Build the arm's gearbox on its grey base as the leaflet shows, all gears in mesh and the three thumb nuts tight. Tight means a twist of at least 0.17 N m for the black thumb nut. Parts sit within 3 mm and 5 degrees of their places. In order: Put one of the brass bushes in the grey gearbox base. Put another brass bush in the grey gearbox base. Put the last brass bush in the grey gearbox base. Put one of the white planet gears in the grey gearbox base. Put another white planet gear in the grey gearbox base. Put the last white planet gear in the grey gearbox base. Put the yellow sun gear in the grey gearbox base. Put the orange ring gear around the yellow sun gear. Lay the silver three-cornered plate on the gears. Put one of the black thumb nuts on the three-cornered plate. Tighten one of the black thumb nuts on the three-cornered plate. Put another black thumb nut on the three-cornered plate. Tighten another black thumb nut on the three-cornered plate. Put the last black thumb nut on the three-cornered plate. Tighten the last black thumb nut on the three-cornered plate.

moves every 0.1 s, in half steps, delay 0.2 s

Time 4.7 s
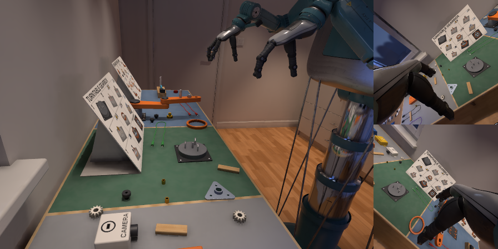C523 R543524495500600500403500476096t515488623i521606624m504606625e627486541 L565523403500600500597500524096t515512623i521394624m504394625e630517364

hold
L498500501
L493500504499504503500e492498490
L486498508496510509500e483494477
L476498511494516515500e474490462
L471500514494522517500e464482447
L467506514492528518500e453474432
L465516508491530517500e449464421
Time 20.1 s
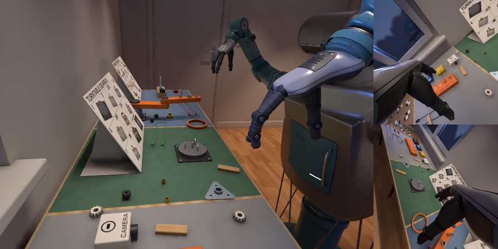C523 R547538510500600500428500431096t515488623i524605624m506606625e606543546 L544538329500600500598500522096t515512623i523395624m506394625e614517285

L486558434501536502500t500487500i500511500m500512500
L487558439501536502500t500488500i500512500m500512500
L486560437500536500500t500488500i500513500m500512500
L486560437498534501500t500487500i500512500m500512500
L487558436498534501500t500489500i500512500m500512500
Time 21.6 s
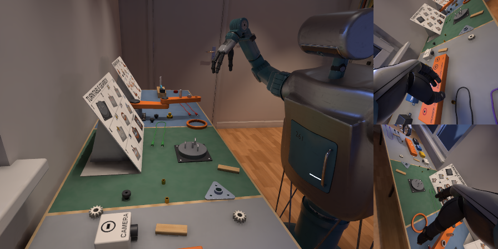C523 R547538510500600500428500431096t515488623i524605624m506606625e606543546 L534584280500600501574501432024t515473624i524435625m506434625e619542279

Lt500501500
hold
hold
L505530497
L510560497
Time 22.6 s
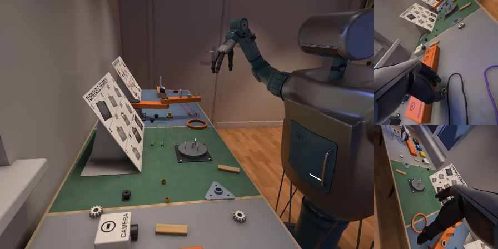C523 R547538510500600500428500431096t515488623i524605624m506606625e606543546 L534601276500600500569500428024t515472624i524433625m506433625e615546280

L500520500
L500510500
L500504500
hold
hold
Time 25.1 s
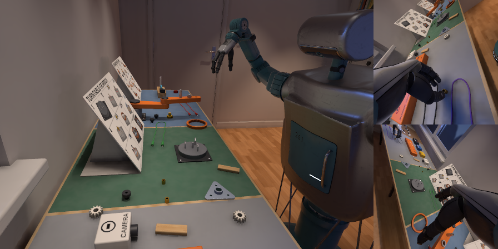C523 R547538510500600500428500431096t515488623i524605624m506606625e606543546 L555601285500600500569500428024t515472624i524433625m506433625e638546278

L500522500
L500512500
hold
hold
hold
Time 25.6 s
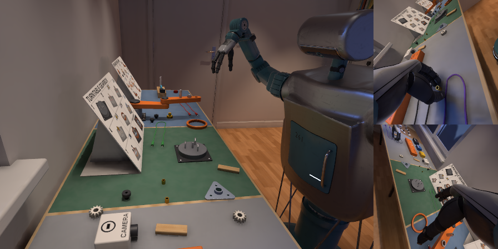C523 R547538510500600500428500431096t515488623i524605624m506606625e606543546 L555607285500600500569500428024t515472624i524433625m506433625e638547278

Lt500496500i500505500m500505500
hold
Lt500496500i500505500m500505500
Lt500496500i500505500m500505500
Li500505500m500505500
Lt500497500i500505500m500505500
Lt500496500i500505500m500505500
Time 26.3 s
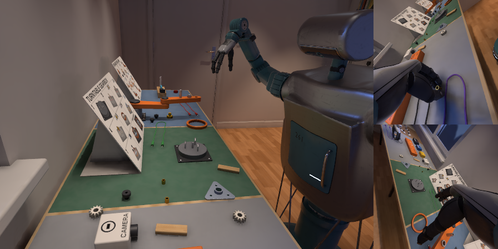C523 R547538510500600500428500431096t515488623i524605624m506606625e606543546 L555607285500600500569500428013t515468624i524439625m506439625e638547278

Li500505500m500505500
Lt499501500i500506500m501500500
Lt500497499i499501499m500502498
Lt500493498i499501499m500503498
Lt500493498i499499499
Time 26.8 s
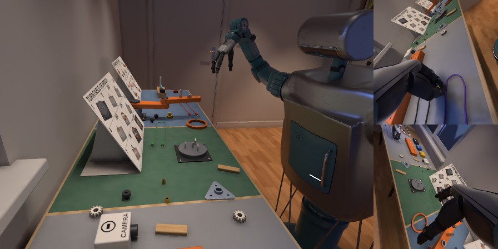C523 R547538510500600500428500431096t515488623i524605624m506606625e606543546 L555607285500600500569500428005t516465625i524447626m506444626e638547278

L500490500i500501499
L500472500t500496499i500502499m500504499
L499452503
L497436506
L493432524
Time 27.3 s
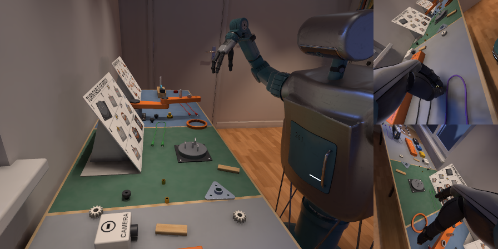C523 R547538510500600500428500431096t515488623i524605624m506606625e606543546 L555603285500600500569500428004t516464624i524447625m506444626e638546278

L488436552501498497500
L483444576
L480448584500498500500
L480450587500496500500t499494499m500504498e480482497
L480450587t500493498m499505497
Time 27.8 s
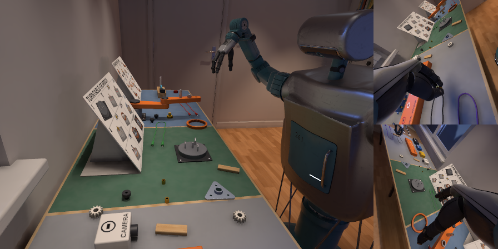C523 R547538510500600500428500431096t515488623i524605624m506606625e606543546 L552588295501600500570499428004t516464624i524447625m507444626e637545277

L485460568500498500500
L493482533
Lt499496499i500501500m500504499
L500500500
L500500500
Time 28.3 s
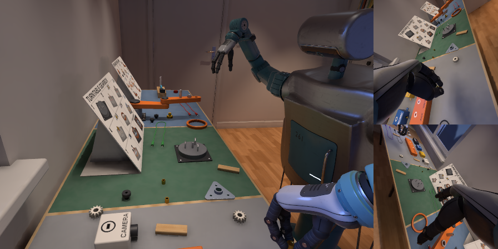C523 R547538510500600500428500431096t515488623i524605624m506606625e606543546 L548578312501600499571499430003t516464624i524447625m506445625e631541278

Lm500504498
B500494497
B500483491
B500471484
L498498505500500500500 B500460478
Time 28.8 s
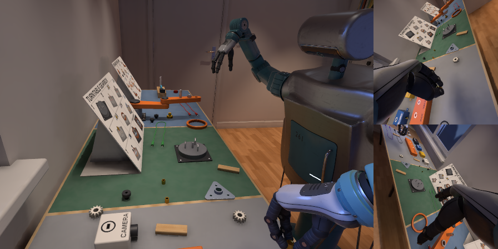C523 R547538511500600500428500431096t515488623i524605624m506606625e606543547 L548578313500600500571500430003t516464625i524447625m506445626e631541278

B500450473
B500443470
B500438467
B500436465
B500435465
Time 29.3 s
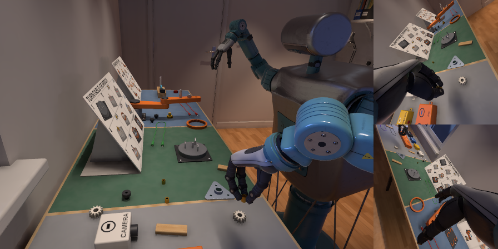C523 R551538542500600500422500438096t515488623i524605624m506606625e612543572 L534578345500600500565500424003t516464625i524447625m506445626e614541303

B500437466
B499441468
B499448472
B500456476
B501466482
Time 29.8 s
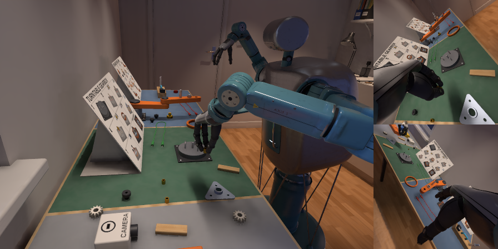C523 R560538588500600500414500448096t515488623i524605624m506606625e626543610 L518578395501600500554499416003t516464625i524447625m506445626e592541342

B500478488
B500490494
hold
hold
hold
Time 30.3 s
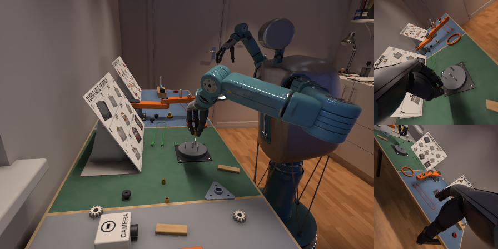C523 R567538609500600500411500454096t515488623i524605624m506606625e634543627 L514578419500600500549499413003t516464625i524447625m506445626e584541362

hold
hold
hold
L485520538
L468540578
L458550597
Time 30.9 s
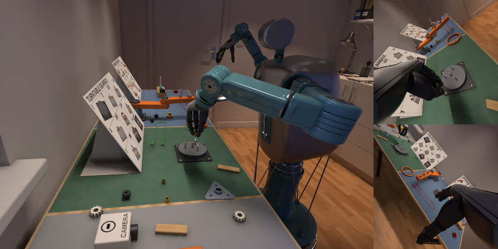C523 R567538609500600500411500454096t515488623i524605624m506606625e634543626 L513578418500600500549500413003t516464625i524447625m506445626e584541362

L461546590t499494498m500504498
L478528558501500502500t499493498
Lm500505498
hold
Lt499495499m500504498
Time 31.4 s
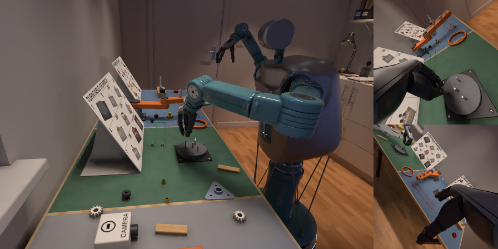C523 R567538609500600500411500454096t515488623i524605624m506606625e634543627 L505588438501600500549499413003t516464624i524447625m506445626e568542369

hold
hold
Lt499495498i499500500
L499500498
hold
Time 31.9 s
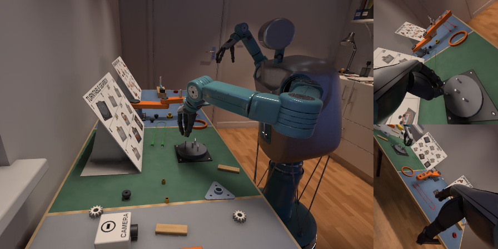C523 R567538609500600500411500454096t515488623i524605624m506606625e634543627 L505588438500600500549500413003t516464625i524447625m507444626e568542369

hold
hold
L503516498
L507528496
L505528497
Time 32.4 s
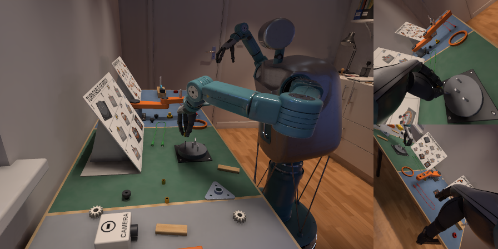C523 R567538609500600500411500454096t515488623i524605624m506606625e634543627 L505588438500600500549500413004t516464624i524446625m507444626e568542369

L503518498
L500512500
L500510500
L500508500500502500500
hold
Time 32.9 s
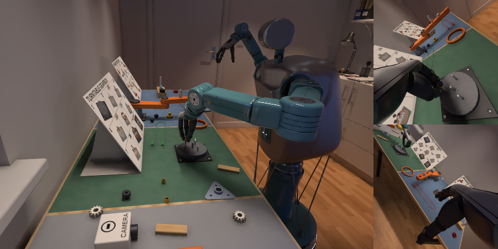C523 R567538609500600500411500454096t515488623i524605624m506606625e634543627 L506593438500600500549500413004t516464624i524446625m507445625e569544368

Lt499494498i500502499m499505498
Lt499493498
hold
L500506500e500494500
L500516500
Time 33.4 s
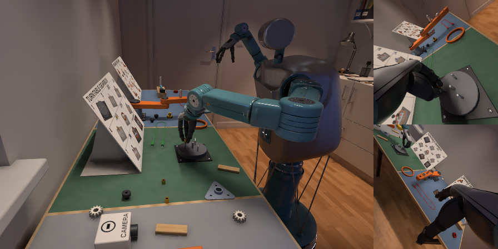C523 R567538609500600500411500454096t515488623i524605624m506606625e634543627 L506594438500600500548500413003t515464624i524447625m506444626e569544368

L500522500m500506497
L502526499
L502524499
L502520499
L500514500
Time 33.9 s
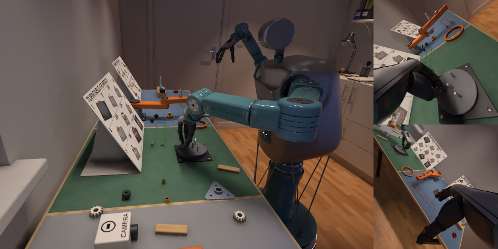C523 R567538609500600500411500454096t515488623i524605624m506606625e634543627 L506598437500600500548500412003t515464624i524447625m506444625e569545368

hold
hold
hold
Lt500497499m500503499
Lt500501500i500501500m500501500
Li500499500m500499500
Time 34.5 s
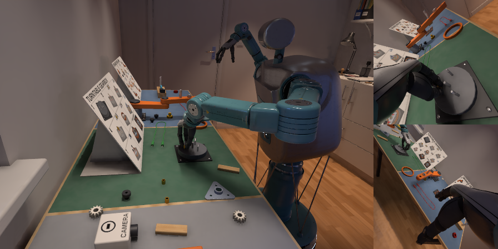C523 R567538609500600500411500454096t515488623i524605624m506606625e634543627 L506601437500600500548500412003t515464624i524447625m506444625e569545368

Lt500501500i500498500m500498500
Lt500502500i500497500m500497500
Lt500503500i500496500m500497500
Lt500508500i500489500m500491499
Lt500506500m500491499
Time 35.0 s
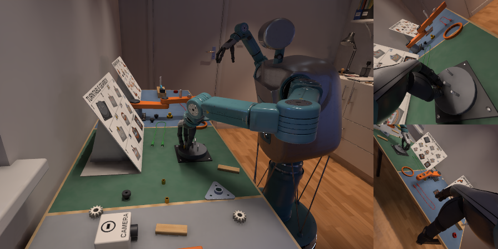C523 R567538609500600500411500454096t515488623i524605624m506606625e634543627 L506601437500600500548500412007t515466624i524446625m506442626e569546368

Li500492501m500494500
Lm500499500
hold
hold
L500492500
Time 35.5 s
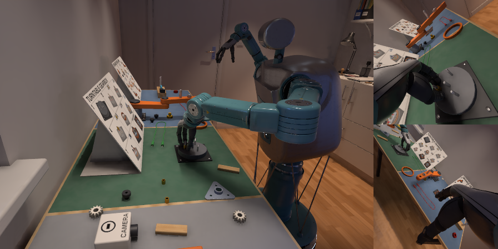C523 R567538609500600500411500454096t515488623i524605624m506606625e634543627 L506601437500600500548500412024t515473624i524434626m506433625e569546368

L500480500
L500462500
L500444500
L493438483
L482442455
L472460429
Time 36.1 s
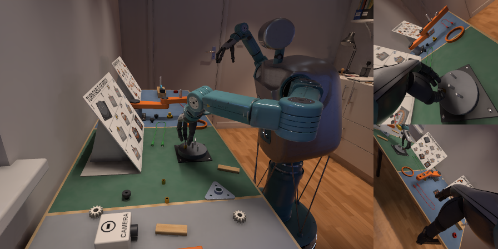C523 R567538609500600500411500454096t515488623i524605624m506606625e634543627 L506594437500600500548500413024t515473624i524434626m506434625e569544368

L465480412e512496493
L462494407e507496496
L464500406e502498499
L464502406
L464502406
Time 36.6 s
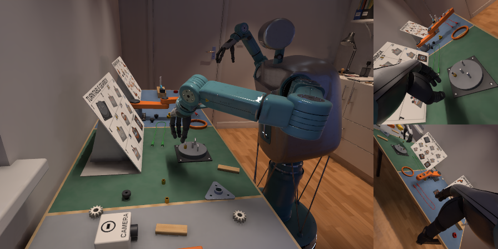C523 R567538609500600500411500454096t515488623i524605624m506606625e633543627 L498585419500600501548501412024t515473624i524434626m506434625e572542367

L464506406
L465512408
L474512428
L485506465
L495502491
